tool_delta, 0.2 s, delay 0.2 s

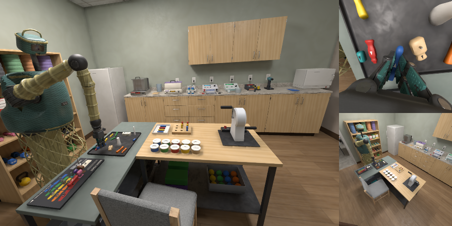R -657 664 1122, 1 100 0, 84 -1 -54, 13. Base. Camera 712, -2 33 94, 100 6 0

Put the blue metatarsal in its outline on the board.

R497500484500500502487 B500500500
